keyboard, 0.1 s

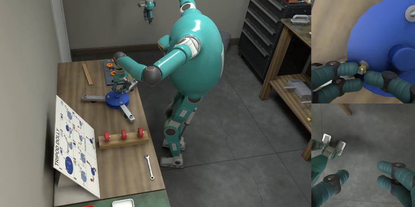R -2 977 2021, 0 100 0, -35 0 94, 40, tips 0 -29 145, 12 28 146, -12 28 146. L -148 1147 1408, 1 100 0, -79 1 -61, 3, tips 0 10 130, 12 -13 131, -12 -8 130. Base. Camera 1187, 3 66 75, 100 -5 0

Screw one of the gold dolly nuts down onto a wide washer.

R> x1 L> d1 e6 x1
